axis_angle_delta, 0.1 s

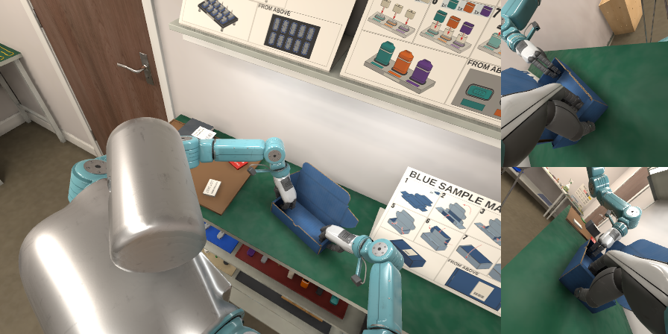R 534 -151 857, 13 24 -96, 3 97 25, 4, tips 16 38 123, 21 57 124, 4 58 125. L 548 59 850, 13 18 -98, 11 97 20, 4, tips 16 -37 124, 21 -57 125, 5 -55 123. Base. Camera 17 -292 1741, 48 46 -75, 72 -69 3

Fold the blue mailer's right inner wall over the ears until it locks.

right position: 0.0 0.3 -0.2; rotation: -0.99 0.07 -0.11 8.8; gripper: 0.1; thumb: 0.1 1.5 -0.5; index: -0.1 -1.0 -0.4; middle: 0.0 -0.7 -0.4
left position: -0.1 -0.2 0.0; rotation: -0.02 -0.32 -0.95 0.2; gripper: 0.0; thumb: -0.1 -2.1 -0.9; index: 0.0 0.6 -0.2; middle: 0.0 0.6 -0.4
base: 0.0 0.0 0.0
